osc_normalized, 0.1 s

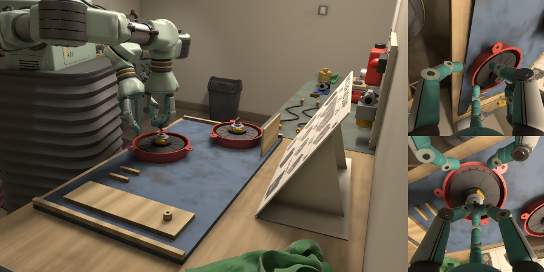R 465 -189 106, 0 0 -100, 91 41 0, 5, tips 0 -12 147, 7 5 146, -9 5 145. L 381 -135 67, 38 -27 -88, 86 46 23, 56, tips 0 35 146, 31 -18 146, -31 -18 146. Base. Camera 767 -1119 452, -18 91 -37, 98 20 3

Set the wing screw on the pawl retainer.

[-0.003, -0.002, -0.017, 0.000, 0.000, 0.000, 1.00, 0.000, 0.000, 0.000, 0.000, 0.000, 0.000, 0.000, 0.000, 0.000, 0.000, 0.000, 0.000, 0.000, 0.000, 0.000, 0.21, 0.000, 0.000, 0.000, 0.000, 0.000, 0.000, 0.000, 0.000, 0.000, 0.000, 0.000, 0.000]
